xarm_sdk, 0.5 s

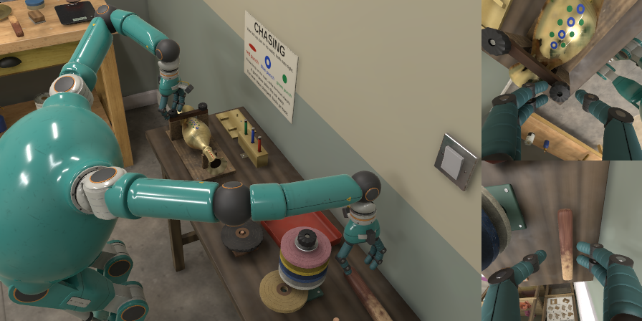R 610 -572 99, 0 -19 -98, 100 -7 1, 46, tips 0 -32 145, 12 31 146, -12 31 147. L 398 211 132, 0 7 -100, -80 -60 -4, 41, tips 0 30 145, 12 -29 147, -12 -29 147. Base. Camera 3 -1144 1092, 33 69 -64, 90 -43 1
right.set_servo_cartesian([610.0, -572.0, 99.3, 179.3, 10.8, 85.9])
right.set_gripper_position(311)
right.move_thumb(0.0, -32.4, 145.2)
right.move_index(11.5, 30.7, 146.5)
right.move_middle(-11.5, 30.8, 146.5)
left.set_servo_cartesian([397.7, 211.3, 132.4, -177.6, 3.5, -53.0])
left.set_gripper_position(277)
left.move_thumb(0.0, 29.5, 145.0)
left.move_index(11.5, -28.6, 146.8)
left.move_middle(-11.5, -28.7, 146.6)
base.move(0.0, 0.0, 0.0)

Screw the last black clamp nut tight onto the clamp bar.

right.set_servo_cartesian([610.0, -571.8, 99.4, 179.3, 10.9, 85.9])
right.set_gripper_position(313)
right.move_thumb(0.0, -32.9, 145.4)
right.move_index(11.5, 31.1, 146.5)
right.move_middle(-11.5, 31.2, 146.6)
left.set_servo_cartesian([399.7, 210.9, 131.6, -178.6, 2.3, 9.3])
left.move_thumb(0.0, 29.6, 144.9)
left.move_index(11.5, -28.4, 146.8)
left.move_middle(-11.5, -29.6, 146.6)
